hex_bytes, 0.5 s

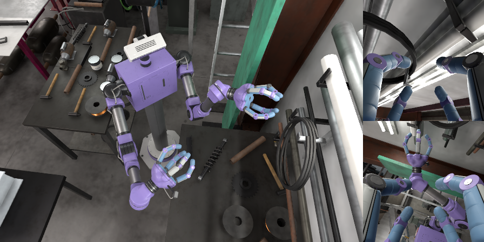R 7 926 366, 73 -19 66, -19 86 47, 69, tips 0 -44 178, 45 0 179, 0 45 179, -44 0 179. L 396 774 537, 81 -28 -51, 48 -18 86, 75, tips 0 47 179, 47 0 179, 0 -47 179, -47 1 179. Camera 2390, -1 86 51, 100 1 0

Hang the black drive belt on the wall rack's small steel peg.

7FF800800800800800A518008008008008008008008008008008008008028087F38008008009E5800800800800800800800800800800800800
